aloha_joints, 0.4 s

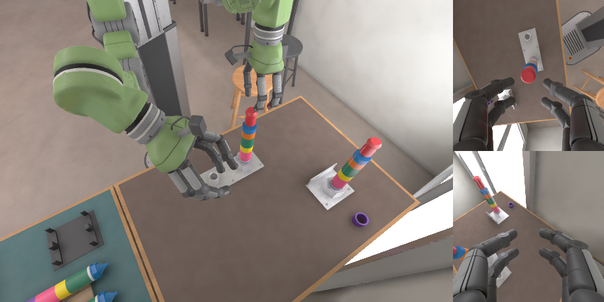R joints 36 -13 73 74 85 -129 98, 545 -351 357, 66 27 -70, 37 -93 0, 34, tips 18 -25 146, 18 25 146, -18 25 146, -18 -25 147. L joints -36 4 95 19 61 -147 60, 470 -98 321, 7 -8 -99, -80 59 -10, 46, tips 18 31 147, 18 -31 147, -18 -31 146, -18 31 147. Torso joints 740. Camera 670 -509 747, -33 45 -83, 80 60 1
[-0.635, 0.078, 1.651, 0.338, 1.063, -2.565, 1.040, 0.37, 0.018, 0.031, 0.147, 0.018, -0.031, 0.147, -0.018, -0.031, 0.146, -0.018, 0.031, 0.147, 0.635, -0.234, 1.280, 1.299, 1.485, -2.255, 1.708, 0.27, 0.018, -0.025, 0.146, 0.018, 0.025, 0.146, -0.018, 0.025, 0.146, -0.018, -0.025, 0.147, 0.740]

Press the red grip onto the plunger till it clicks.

[-0.605, -0.402, 1.683, 1.010, 1.033, -2.447, 1.567, 0.37, 0.018, 0.032, 0.147, 0.018, -0.031, 0.147, -0.018, -0.031, 0.146, -0.018, 0.030, 0.147, 0.635, -0.230, 1.278, 1.297, 1.482, -2.253, 1.706, 0.27, 0.018, -0.025, 0.146, 0.018, 0.025, 0.147, -0.018, 0.026, 0.146, -0.018, -0.026, 0.147, 0.740]
